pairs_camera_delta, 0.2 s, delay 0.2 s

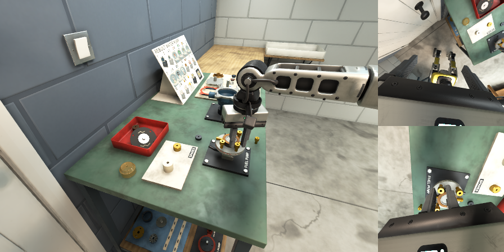R 148 51 536, 0 81 59, -100 3 -5, 24. L -267 -95 133, 0 81 59, 91 -25 34, 110. Base. Head -25 36. Camera 459, 0 -81 -59

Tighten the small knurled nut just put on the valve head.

R: position x=+0 y=+0 z=+0 rotation rx=+0.0 ry=-24.6 rz=-17.8 grip=-15 | L: position x=+0 y=+0 z=+0 | base forward=+0 left=+0 turn_left=+0.0
